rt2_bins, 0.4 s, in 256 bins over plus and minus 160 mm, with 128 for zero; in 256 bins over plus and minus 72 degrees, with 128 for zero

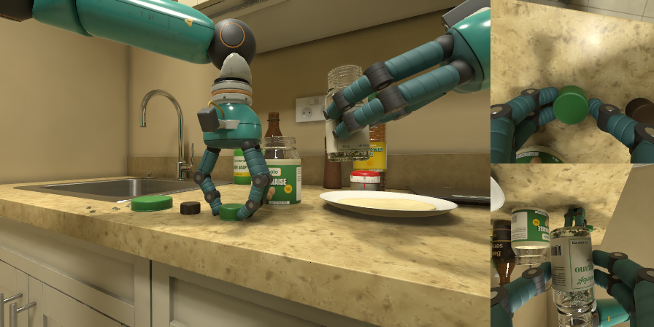R 457 59 129, 16 90 -40, -98 18 0, 35, tips 0 -27 145, 12 26 146, -12 26 146. L 469 220 18, -1 0 -100, -10 100 0, 29, tips 0 24 145, 12 -22 146, -12 -23 146. Camera 177 42 86, 88 47 -1, 47 -88 0

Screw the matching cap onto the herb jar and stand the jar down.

0 128 128 128 128 128 128 214 128 128 128 128 128 128 128 128 128 127 120 179 128 128 128 225 128 128 128 128 128 128 128 128 128
